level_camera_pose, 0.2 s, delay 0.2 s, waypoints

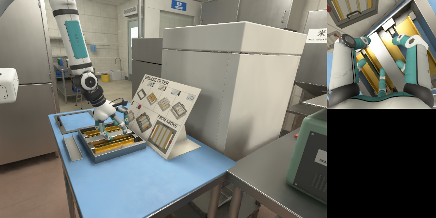R -196 358 754, 37 89 26, -73 45 -51, 87, tips 0 -52 147, 49 -16 146, 27 43 145, -27 44 146, -50 -16 147. Base. Camera 408, 1 32 95, 100 -4 0
R451589438537589526427545449087t500500500i500500500m500500500r500500500l500500500 B500500500

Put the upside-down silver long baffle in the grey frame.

R452589439537589526426545449092t500499500i501500500m504500501r497501500l499500500
